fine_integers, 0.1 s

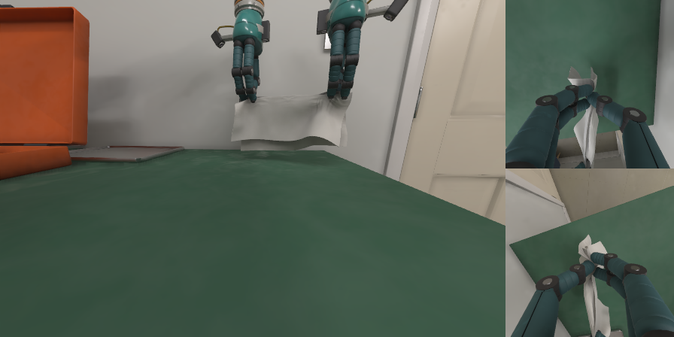R 563 -70 1045, 1 -1 -100, -99 13 -1, 0, tips 0 -2 143, 12 9 146, -12 11 144. L 582 107 1045, 0 1 -100, 99 -13 0, 0, tips 0 5 143, 12 -4 144, -12 -6 145. Base. Head 12 14. Camera 190 19 981, 95 19 -25, 20 -98 0
56288,-6999,104510,-20704,23613,-200,0,0,-196,14267,1151,889,14602,-1152,1112,14366,58219,10715,104546,-23521,-20730,-50,0,0,525,14314,1151,-394,14434,-1152,-619,14505,0,0,0,2021,2483

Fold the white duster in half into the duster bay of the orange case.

54518,-7006,104510,-19540,24603,-39,0,0,1643,13061,1152,-1121,13596,-1152,8,13836,58168,10460,104552,-24480,-19594,-54,0,0,-1406,13149,1151,1057,13693,-1152,1001,13709,-10,16,0,2017,2484
